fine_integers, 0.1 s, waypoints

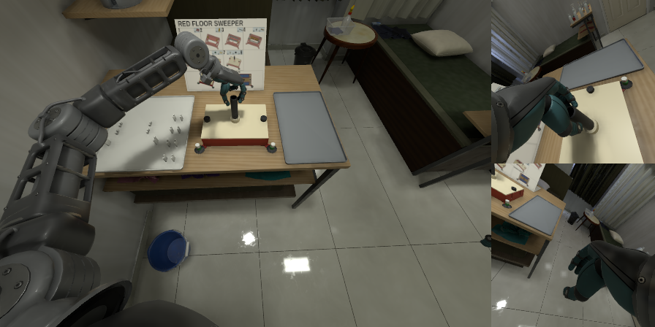R 451 -408 1076, 0 0 -100, 95 30 0, 36, tips 15 21 124, 24 72 126, 6 72 125, -10 41 66. L 643 322 1006, 0 1 -100, -83 55 0, 33, tips 15 -23 124, 23 -70 125, 6 -71 125, -10 -40 66. Base. Head 29 61. Camera 217 32 1443, 42 23 -88, 49 -87 0
45114,-40841,107631,-18565,-25326,-63,3588,1506,2145,12408,2396,7239,12570,592,7228,12535,-988,4055,6561,64304,32241,100648,-14845,27641,113,3257,1475,-2314,12444,2336,-7035,12507,638,-7108,12527,-994,-4032,6559,0,0,0,5090,10710

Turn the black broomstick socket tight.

45094,-40825,107620,-18395,-25458,-61,3695,1373,1987,12384,2398,7233,12572,600,7282,12537,-988,4046,6513,64288,32102,100689,-20114,24108,2,3181,1402,-2402,12448,2335,-6943,12512,635,-7070,12522,-1005,-4094,6518,-4,0,3,5054,10710
